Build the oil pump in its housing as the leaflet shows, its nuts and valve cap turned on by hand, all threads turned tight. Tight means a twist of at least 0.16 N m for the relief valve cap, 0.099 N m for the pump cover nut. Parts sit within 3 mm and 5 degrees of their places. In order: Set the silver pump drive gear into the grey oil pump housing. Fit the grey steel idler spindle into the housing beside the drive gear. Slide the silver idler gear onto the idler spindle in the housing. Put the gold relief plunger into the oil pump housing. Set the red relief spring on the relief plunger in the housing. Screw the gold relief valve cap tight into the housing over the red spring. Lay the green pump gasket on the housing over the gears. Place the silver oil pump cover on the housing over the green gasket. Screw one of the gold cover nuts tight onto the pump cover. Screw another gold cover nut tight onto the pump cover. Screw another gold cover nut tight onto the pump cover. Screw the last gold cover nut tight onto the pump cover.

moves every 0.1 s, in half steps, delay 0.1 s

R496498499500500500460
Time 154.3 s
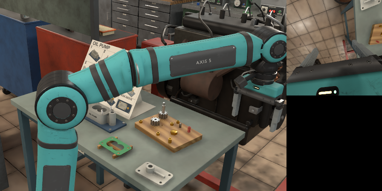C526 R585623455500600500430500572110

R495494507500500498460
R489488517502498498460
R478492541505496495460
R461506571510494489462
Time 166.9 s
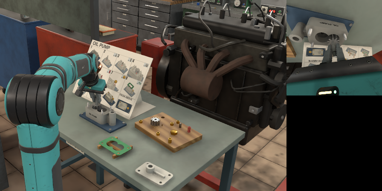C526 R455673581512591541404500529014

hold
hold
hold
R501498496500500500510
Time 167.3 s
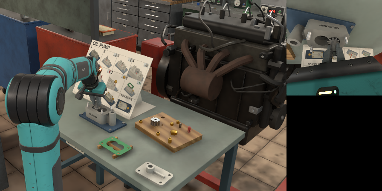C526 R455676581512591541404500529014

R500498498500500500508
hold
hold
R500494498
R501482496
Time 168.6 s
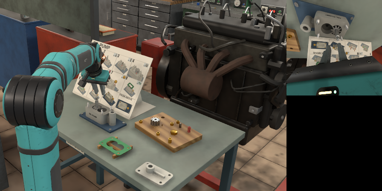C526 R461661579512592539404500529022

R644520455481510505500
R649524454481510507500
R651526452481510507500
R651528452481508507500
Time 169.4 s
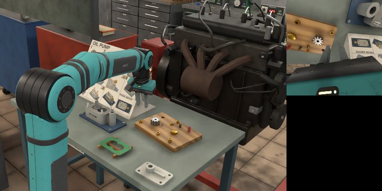C526 R509669565506598517408499538026

R649526454481508507500
R642528457483508507500
R627532461483508505500
R596534470487506504500
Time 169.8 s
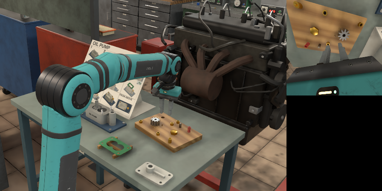C526 R534674558502600506410499543026

R560532479492504501500
R528522488
hold
R502502498498500500500
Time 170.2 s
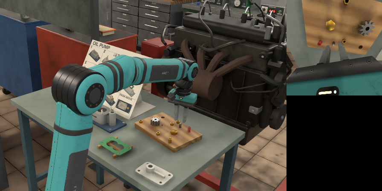C526 R547679554500600501411500545026

hold
hold
hold
hold
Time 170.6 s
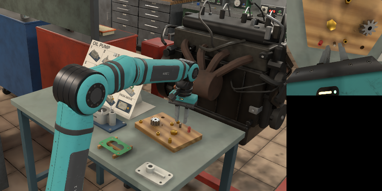C526 R548680554500600500411500545026

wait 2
R498506500
R498514500
R498522500
R498522500
R498514500
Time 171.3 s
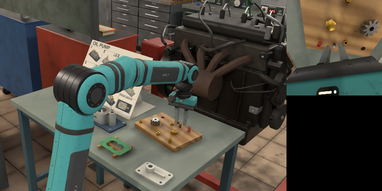C526 R548683554500600500411500545026

hold
hold
R500498498500500500474
hold
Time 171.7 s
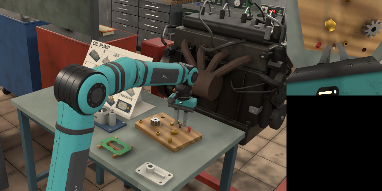C526 R548684554500600500411500545025

hold
hold
R498498498
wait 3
R498484498
R498470498
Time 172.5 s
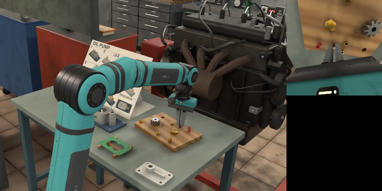C526 R548684554500600500411500545009

R498446498
R494432499502498500500
R474434498500492500500
R448446498500484500500
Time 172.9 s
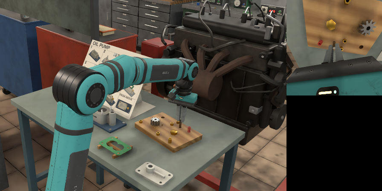C526 R547677554500600500411500545009

R411462499500472500500
R383472500500462500500
R364478504500456500500
R357480507500452500500
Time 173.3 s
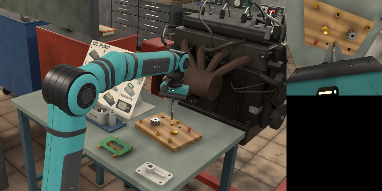C526 R535670554500600500405500532009

R356482514500452502500
R356482518500452502500
R357482525500452502500
R356484531500452502500
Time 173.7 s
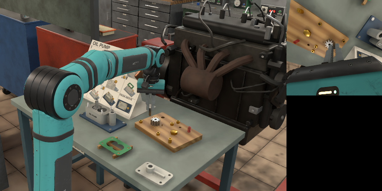C526 R511667556501600500400501505009

R359484537502450502500
R360484541502452502500
R361484548502452502500
R365490550500452502500
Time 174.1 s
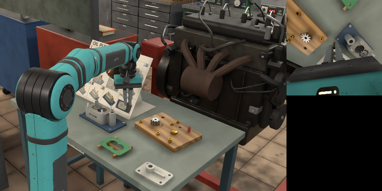C526 R487665562501600500403501476009

R379504550500456502500
R398520545500464502500
R430530532500476502500
R461532518500486502500
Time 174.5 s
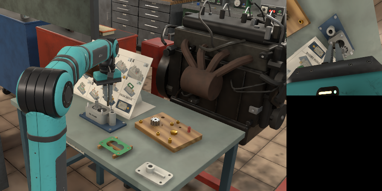C526 R466665570501600500412501452009

R485524508
hold
hold
hold
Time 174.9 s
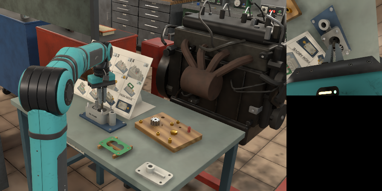C526 R461670573500600499415500447009

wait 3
R500504498
R499512496502500500500
R501522496
R501528496
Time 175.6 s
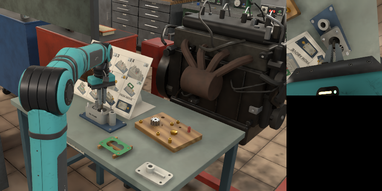C526 R461671573500600500415500447009

R501530496502500502500
R500530498
R500526498
R500522498
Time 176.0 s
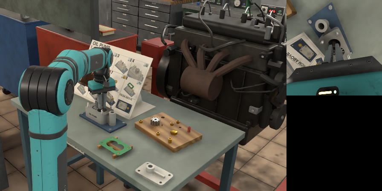C526 R461677573499600500415499447009

R499522496
R501520496
R500512498
R500504498
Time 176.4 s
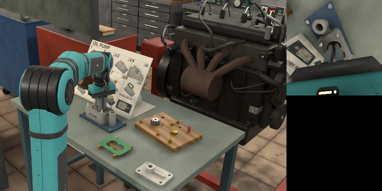C526 R461681573499600500415499447009

hold
hold
R500498498500500500510
R500498498500500500505
hold
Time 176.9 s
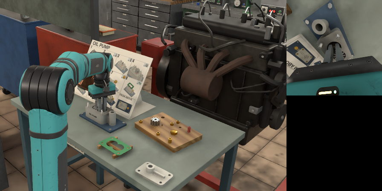C526 R461681573499600500415499447018

hold
R499488496
R499474496
R501454496
R505440495500502500500
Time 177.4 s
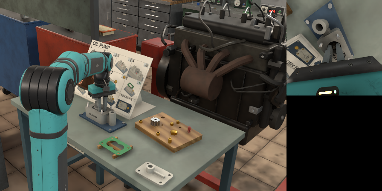C526 R461680573499600500415499447014

R525438484500508500500
R552452465500520500500
R587470448500534500500
R617486437500544500500
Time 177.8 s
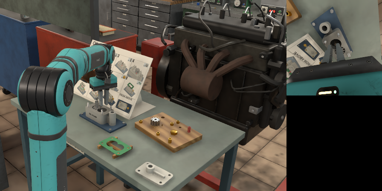C526 R464671571499600500413499450014

R637494438500552498540
R648496446500554498540
R654498459498556498540
R658502471498554498540
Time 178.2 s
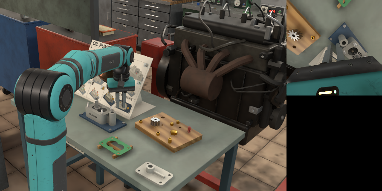C526 R486669561499600501403499476014

R652510485498552498540
R642524495498548498540
R613536501498538498531
R574542503500524498500
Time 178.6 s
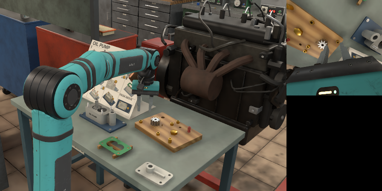C526 R511671558499600500400499507047

R536536501500512498500
hold
hold
R500500500500500498500
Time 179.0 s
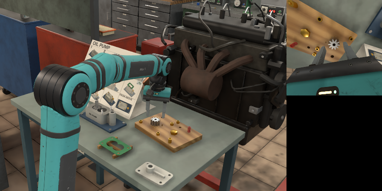C526 R521677559499600500402499518057

hold
hold
hold
hold
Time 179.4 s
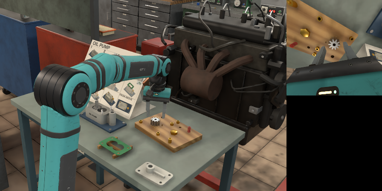C526 R521678559500600500402500518057

R500506498
R500514498
R500522498
R500522498
R498516498
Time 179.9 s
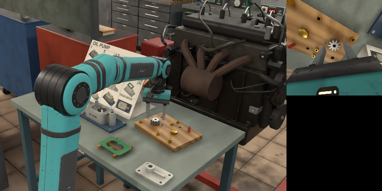C526 R521680559500600500402500518057

hold
hold
R500498498500500500460
R500498498500500500460
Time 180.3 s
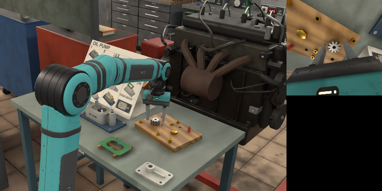C526 R521682559500600500402500518057

R500498498500500500460
R500496498500500500490
R500496498500500500490
R500496498500500500490
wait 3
R498498498
hold
hold
R500482498
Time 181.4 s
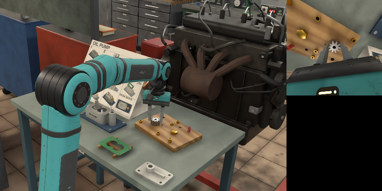C526 R521682559500600500402500518040

R498466498
R492438497500498500500
R478420497500494500500
R446420494500484500500
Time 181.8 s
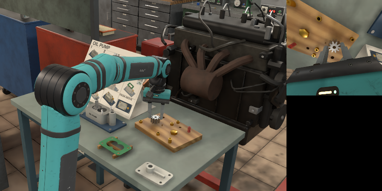C526 R521678559500600500402500518040

R408434492500472500500
R375458497502460500500
R356474504500454500500
R350486516500452502500
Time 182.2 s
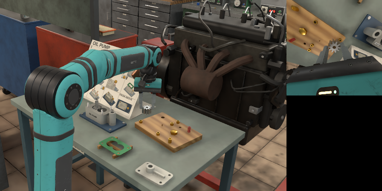C526 R508667558501600500400501504040

R350492528500452502500
R352496540500450502500
R357500551500452502500
R370514557500454502500
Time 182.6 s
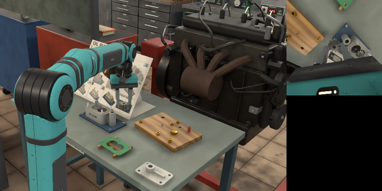C526 R483665562501600500403501476040

R390526558502462502500
R425536543502472502500
R456536526
R482526509
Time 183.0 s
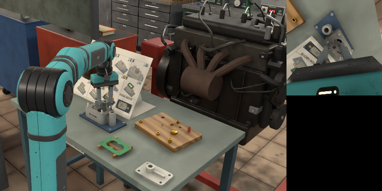C526 R463669572501600500411500454040

hold
hold
R498498498500498500500
hold
